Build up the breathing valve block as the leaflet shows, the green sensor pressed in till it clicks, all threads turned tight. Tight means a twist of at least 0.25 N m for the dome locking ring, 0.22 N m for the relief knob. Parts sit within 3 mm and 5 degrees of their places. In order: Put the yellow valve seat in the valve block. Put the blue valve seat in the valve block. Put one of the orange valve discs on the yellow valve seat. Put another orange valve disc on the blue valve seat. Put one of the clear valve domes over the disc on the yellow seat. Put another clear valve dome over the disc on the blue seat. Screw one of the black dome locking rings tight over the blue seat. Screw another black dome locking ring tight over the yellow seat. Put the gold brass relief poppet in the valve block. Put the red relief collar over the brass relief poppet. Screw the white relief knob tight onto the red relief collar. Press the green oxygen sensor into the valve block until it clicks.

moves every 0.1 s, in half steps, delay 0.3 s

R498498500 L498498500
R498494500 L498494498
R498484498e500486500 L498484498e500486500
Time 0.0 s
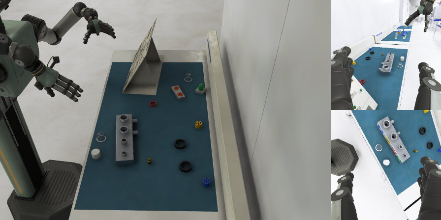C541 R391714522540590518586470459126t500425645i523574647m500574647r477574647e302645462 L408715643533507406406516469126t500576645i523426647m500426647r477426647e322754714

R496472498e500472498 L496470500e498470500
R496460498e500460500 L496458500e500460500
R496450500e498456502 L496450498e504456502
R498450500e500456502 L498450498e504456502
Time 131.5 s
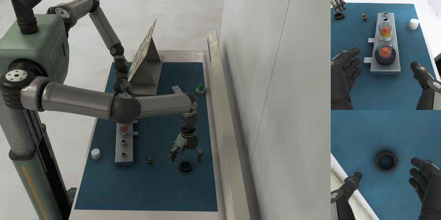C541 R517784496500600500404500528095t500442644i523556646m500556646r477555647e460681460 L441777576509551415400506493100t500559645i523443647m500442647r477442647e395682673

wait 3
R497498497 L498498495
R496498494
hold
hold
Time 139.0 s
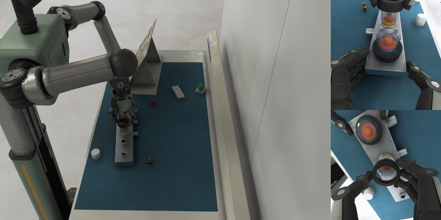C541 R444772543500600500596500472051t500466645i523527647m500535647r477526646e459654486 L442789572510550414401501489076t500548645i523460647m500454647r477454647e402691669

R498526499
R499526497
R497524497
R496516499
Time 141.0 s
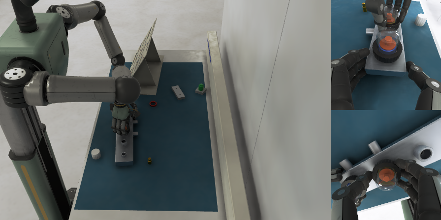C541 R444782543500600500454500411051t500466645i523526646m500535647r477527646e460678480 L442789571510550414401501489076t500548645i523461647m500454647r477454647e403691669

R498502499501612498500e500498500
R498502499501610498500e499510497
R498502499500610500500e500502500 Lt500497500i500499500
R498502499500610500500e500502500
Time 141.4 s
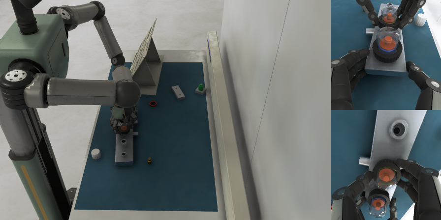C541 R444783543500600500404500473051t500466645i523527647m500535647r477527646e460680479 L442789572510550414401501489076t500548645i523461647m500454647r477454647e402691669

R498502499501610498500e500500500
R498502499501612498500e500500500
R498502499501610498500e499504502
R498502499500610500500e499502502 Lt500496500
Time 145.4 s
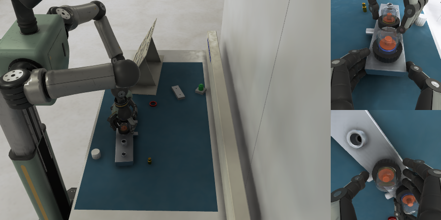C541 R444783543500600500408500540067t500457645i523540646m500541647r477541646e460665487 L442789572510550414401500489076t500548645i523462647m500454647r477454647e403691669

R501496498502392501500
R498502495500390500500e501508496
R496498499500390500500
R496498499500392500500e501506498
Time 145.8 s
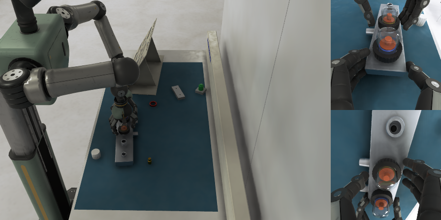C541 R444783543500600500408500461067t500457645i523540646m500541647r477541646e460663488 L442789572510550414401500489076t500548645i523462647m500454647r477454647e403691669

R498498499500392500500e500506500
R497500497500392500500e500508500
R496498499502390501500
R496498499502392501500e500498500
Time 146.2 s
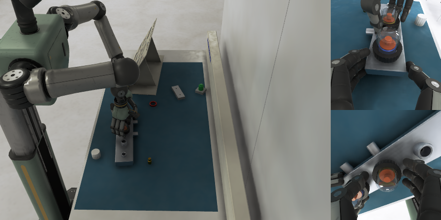C541 R444783543500600500475500403067t500457645i523540646m500541647r477541646e460664488 L442789572510550414401501489076t500548645i523462647m500454647r477454647e403691669

R497498497500392500500e501508496
R497498497500400500500e501508496
R497498497500436500500
R497500497500478500500
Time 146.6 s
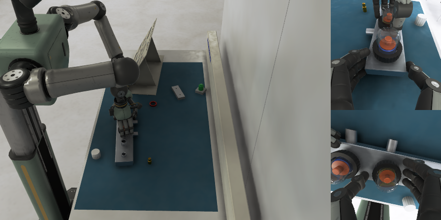C541 R444783543500600500545500411067t500457645i523540646m500541647r477541646e460663488 L442789572510550414401501489076t500548645i523462647m500454647r477454647e403691669

hold
R498498499
Rt500502500i500498500m500498499r500498500
Rt500505500i500495500m500495499r500495500
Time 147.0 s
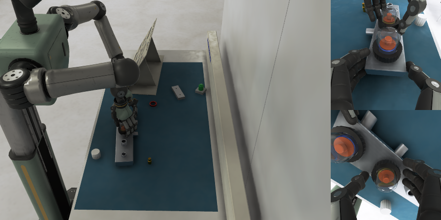C541 R444783543500600500575500434067t500457645i523540646m500541647r477541646e460664488 L442789572510550414401500489076t500548645i523462647m500454647r477454647e403691669

Rt500509500i500491500m500492500r500491500
Rt500511500i500489500m500490500r500489500
Rt500512500i500489500m500489500r500489500
Rt500501500i500501500m500499500r500501500
Rt500504499i500502500m500497500r500502500
Rt500508498i500501500m500494499r500501500
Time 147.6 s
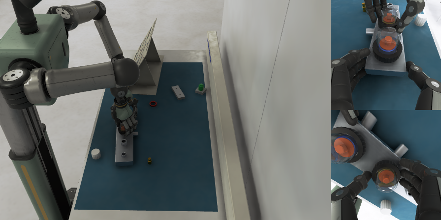C541 R444783543500600500575500434054t500464645i523533646m500535647r477533646e460664488 L442789572510550414401500489076t500548645i523462647m500454647r477454647e403691669

R497500497500506500500t500509498
R499500497500546500500t500512497i500495499m500490498r500495499
R499498497500588500500t500511498r500495499
R499498497501608498500t500511498
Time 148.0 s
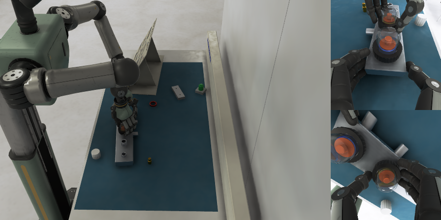C541 R444783543500600500575500434053t500465645i523531646m500536647r477531646e460664488 L442789572510550414401500489076t500548645i523462647m500454647r477454647e403691669

R499498497501610498500m500489499
R498498499500612500500i500498500
R498498499500612500500
R498498499501610498500
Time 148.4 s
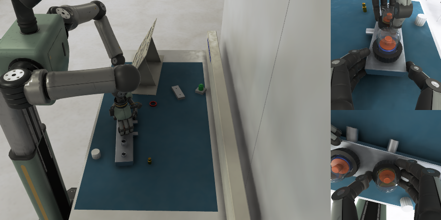C541 R444783543500600500530500405052t500466645i523527646m500536647r477529646e460669485 L442789572510550414401500489076t500548645i523462647m500454647r477454647e403691669

R498498499501608498500
R498498499500610500500e498528489
R498498499500612500500e500502500
R498498499501612498500
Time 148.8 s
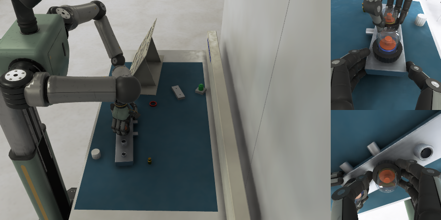C541 R444783543500600500450500414052t500467645i523528646m500536647r477529646e460677480 L442789572510550414401500489076t500548645i523462647m500454647r477454647e403691669

R498498499501610498500e499502502
R498498499500610500500e500500500
R497498501500610500500e499502502
R497498501501610498500e501494504
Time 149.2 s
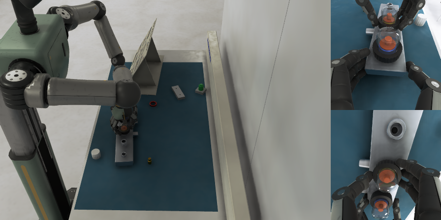C541 R444783543500600500402500479052t500467645i523528646m500536647r477529646e460680479 L442789572510550414401501489076t500548645i523462647m500454647r477454647e403691669

R497498501501610498500e501496504
R497498501501610498500e501494504
R499498502501612498500
R500498500500610500500e499500502
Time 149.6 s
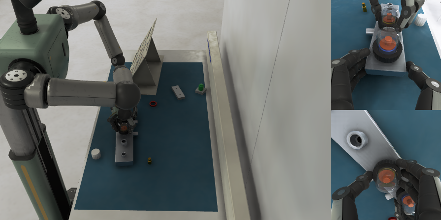C541 R444783543500600500419500558052t500467645i523528646m500536647r477529646e460680479 L442789571510550414401500489076t500548645i523462647m500454647r477454647e403691669

R500498500500612500500e500498500
R500498500499610497500e501494504
R500498500499612497500e501498504
R500498500501612498500
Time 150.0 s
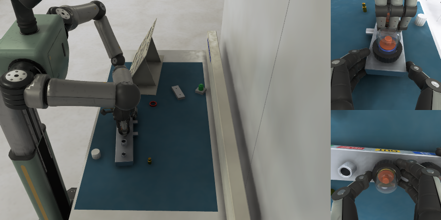C541 R444783543499600500488500599052t500466645i523527646m500535647r477528646e460681478 L442789571510550414401501489076t500548645i523462647m500454647r477454647e403691669

R500498500500604500500
R501498498500566500500
R501498498
R501498498501504498500
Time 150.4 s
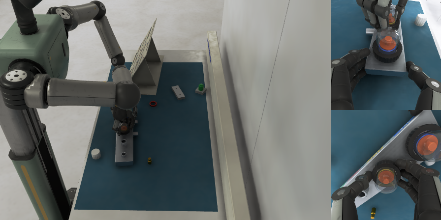C541 R443783543500600500565500576052t500466645i523527646m500535647r477528646e460682478 L442789572510550414401501489076t500548645i523462647m500454647r477454647e403691669

hold
hold
Rt500509499m500492499r500499500
Rt500503500i500499500m500497500
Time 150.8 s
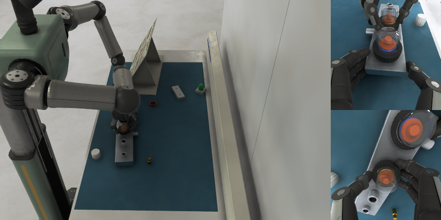C541 R443784543500600500585500553052t500466645i523527646m500535647r477528646e460685477 L442789572510550414401501489076t500548645i523462647m500454647r477454647e403691669

Rt500499500i500501500m500501500r500501500
hold
Ri500502500m500501500r500502500
Rt500500499i500502500m500501500
Rt500498500i500504500m500504500r500504500
Rt500494500i500509500m500507500r500509500
Rt500492500i500511501r500510501
Rt500494499m500503499
Rt500498500i500505500m500500499r500504500
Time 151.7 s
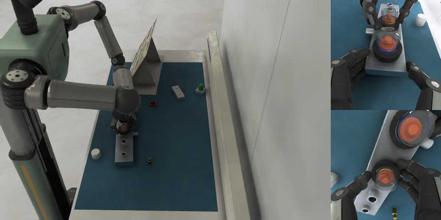C541 R444783543500600500585500553057t500462645i523529646m500537647r477530646e460685477 L442789572510550414401501489076t500548645i523462647m500454647r477454647e403691669

Rt500501500
R496498499500492500500m500499500
R496498499500454500500i500501500r500501500e502480513
R499498497500412500500
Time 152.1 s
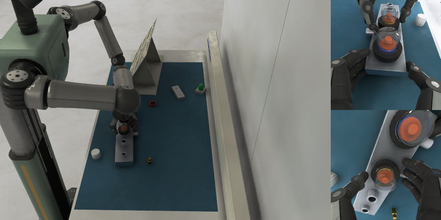C541 R444783543500600500584500553068t500456645i523540647m500542646r477540647e460684477 L442789572510550414401500489076t500548645i523462647m500454647r477454647e403691669

R499498497500394500500
R499500497500390500500
R496498499500388500500e502464518
R496498499500388500500
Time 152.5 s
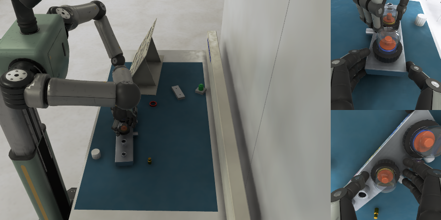C541 R444783543500600500545500589066t500457645i523540647m500541646r477541647e460680479 L442789572510550414401500489076t500548645i523462647m500454647r477454647e403691669

R498498499500388500500
R498500499499388502500e499466521 Le503502499
R499498497500390500500
R498498499500388500500
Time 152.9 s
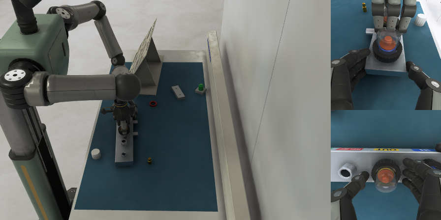C541 R444783543500600500474500597066t500457645i523541647m500541646r477541647e460674481 L442789572510550414401501489076t500548645i523462647m500454647r477454647e403691669

R496498499500390500500e496464522
R498498499500388500500e497482516
R498498499500390500500
R497500497499388502500e499506502
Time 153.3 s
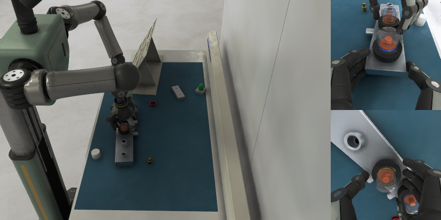C541 R444784543500600500411500545066t500457645i523541647m500541646r477541647e460667486 L442789572510550414401501489076t500548645i523462647m500454647r477454647e403691669

R497498497500390500500e501504498
R497500497502390501500e501504496
R496498499502388501500e499498504
R496498499500388500500e499504504
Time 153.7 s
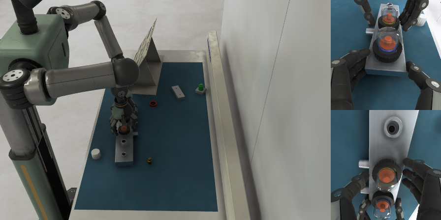C541 R444784543500600499406500465066t500457645i523541647m500541646r477541647e460664488 L442789572510550414401501489076t500548645i523462647m500454647r477454647e403691669

R496498499500390500500e500506500
R499498497500390500500e499502502
R499498497502390501500e501502496
R496498499502390501500e499498502
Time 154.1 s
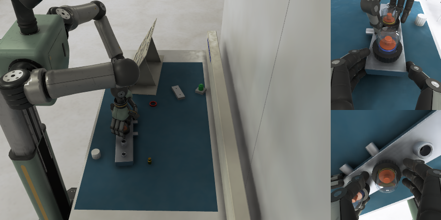C541 R444783543500600500463500407066t500457645i523541647m500541646r477541647e460664488 L442789572510550414401501489076t500548645i523462647m500454647r477454647e403691669

R497498497500388500500e499504502
R495500496500398500500
R496498499500436500500
R498498499500476500500
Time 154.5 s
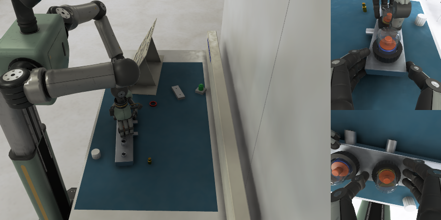C541 R444783543500600500544500410066t500457645i523541647m500541646r477541647e460664488 L442789571509550414401500489076t500548645i523462647m500454647r477454647e404691669

R499498497
hold
hold
hold
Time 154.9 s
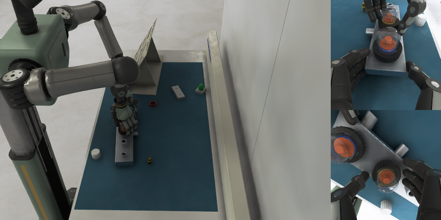C541 R444783543500600500575500434066t500457645i523541647m500541646r477541647e459663489 L442789572510550414401501489076t500548645i523462647m500454647r477454647e403691669

Rt500504500i500497500m500496500r500496500
Rt500507500i500493500m500493500r500493500
Rt500510500i500490500m500490500r500490500
Rt500511500i500489500m500489500r500489500
Rt500502500i500500499m500499500r500500499
Rt500503499i500501499m500498499r500501499
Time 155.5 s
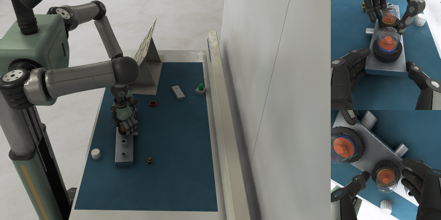C541 R444783543500600500575500434060t500460645i523538647m500538647r477538647e459663489 L442789572510550414401500489076t500548645i523462647m500454647r477454647e403691669

Rt500507498i500500499m500496499r500500499
Rt500510498i500497500m500494499r500497500
R499498497500524500500t500509498
R499498497501568498500t500511498i500496500m500491499r500496500
R499498497501600498500i500496500m500490499r500496500
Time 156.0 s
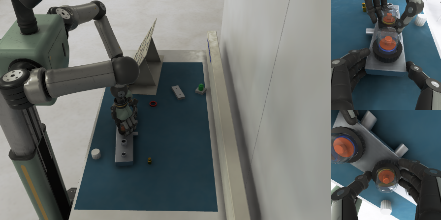C541 R444783543500600500575500434053t500465645i523532646m500535647r477532646e459663489 L442789572510550414401501489076t500548645i523462647m500454647r477454647e403691669

R499498497500610500500
R499498497500610500500t500511498m500489499
R498498499500610500500
R498498499501612498500m500489498r500497499
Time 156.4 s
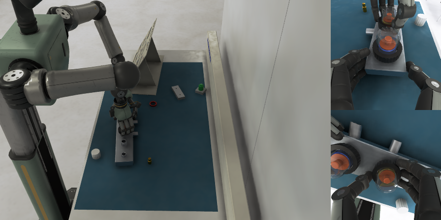C541 R444783543500600500540500408051t500466645i523528646m500535647r477529646e460667486 L442789572510550414401501489076t500548645i523462647m500454647r477454647e403691669

R499498497501612498500
R498498499500610500500
R498498499500610500500
R498498499501610498500e498510499
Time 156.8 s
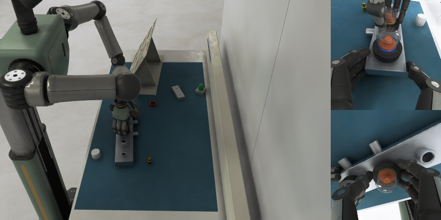C541 R444783543500600500459500409051t500467645i523528646m500535647r477528646e460675481 L442789571510550414401500489076t500548645i523462647m500454647r477454647e403691669

R498498499501612498500e499500502
R498498499500610500500e501492504
R498498499500612500500e500500500
R498498499501612498500e499502502
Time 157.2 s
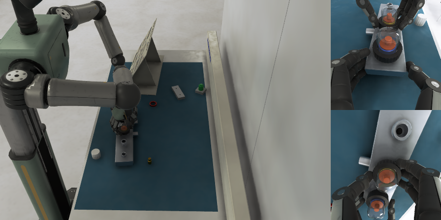C541 R444784543500600500402500478051t500467645i523528646m500536647r477528646e460681479 L442789571510550414401500489076t500548645i523462647m500454647r477454647e403691669

R498498499501610498500e500500500
R498498499500612500500e499502502
R500498500500610500500e501496504
R500498500501610498500e499502502
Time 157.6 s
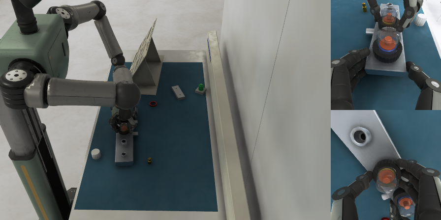C541 R444784543500600500413500549051t500467645i523528646m500535647r477528646e460681479 L442789571510550414401500489076t500548645i523462647m500454647r477454647e403691669

R500498500501610498500e500494506
R500498500501612498500
R500498500500612500500e499502502
R500498500500610500500e499500502
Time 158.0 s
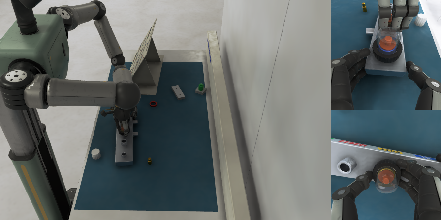C541 R444784543500600500477500597051t500467645i523528646m500535647r477528646e460681478 L442789572510550414401501489076t500548645i523462647m500454647r477454647e403691669

R500498500499610497500
R500498500499586497500
R501498498500542500500
R501498498
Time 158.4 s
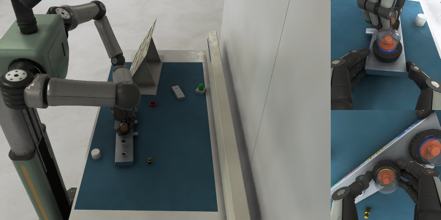C541 R443784543499600500556500583051t500466645i523527646m500535647r477527646e460681478 L442789572510550414401500489076t500548645i523462647m500454647r477454647e403691669

hold
R501498498501500498500
hold
hold
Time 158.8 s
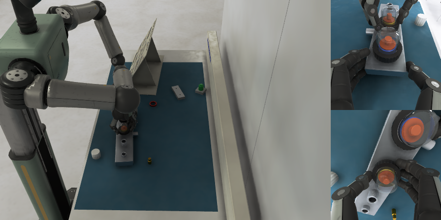C541 R443784543499600500584501555051t500466645i523527646m500535647r477527646e460684477 L442789572510550414401501489076t500548645i523462647m500454647r477454647e404691669

Rt500506499m500495500r500499500
Rt500499500i500499500m500499500r500499500
Ri500501500m500501500r500501500
hold
Rt500500499i500502500m500501500r500502500
Rt500499500i500502500m500502500r500502500
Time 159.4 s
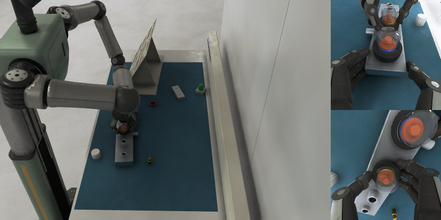C541 R443784543500600500584500554052t500465645i523527646m500535647r477527646e460684477 L442789572510550414401501489076t500548645i523462647m500454647r477454647e404691669

Rt500496500i500506500m500505500r500506500
Rt500492500i500512500m500508500r500511500
Rm500506500r500510501
Rt500497500m500502500r500507501
Rm500499500
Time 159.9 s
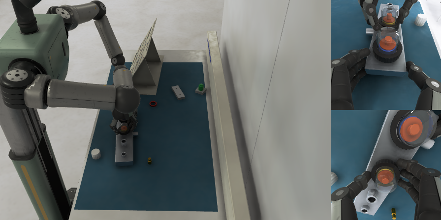C541 R444784543500600500584500554058t500462645i523530646m500537647r477530646e460684477 L442789572509550414401500489076t500548645i523462647m500454647r477454647e404691669

Rt500501500
R496498499500476500500r500501500e502488507
R498498499500430500500
R499498497500400500500e504468512
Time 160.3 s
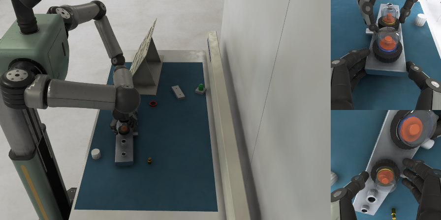C541 R444784543500600500584500555068t500457645i523540646m500542647r477540647e460684477 L442789572510550414401500489076t500548645i523462647m500454647r477454647e404691669

R499498497500390500500
R499498497500390500500
R496500499499388502500i500502501e501464522
R498498499500388500500
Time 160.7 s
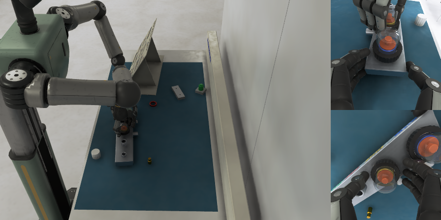C541 R444784543501600500543500590067t500457645i523540646m500541647r477541647e460680479 L442789572510550414401500489076t500548645i523462647m500454647r477454647e403691669

R498498499500388500500
R499498497500388500500
R496500499499388502500r500503500e499464521
R496498499500388500500
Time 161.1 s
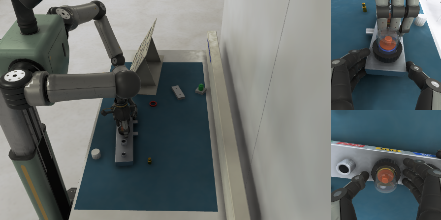C541 R444784543500600500462500593067t500457645i523542647m500541647r477540647e460672483 L442789572510550414401501489076t500548645i523462647m500454647r477454647e403691669

R498498499500390500500e497482516
R496500499500390500500e498496506
R499498497502388501500e501502498
R497496497499388502500e500506500
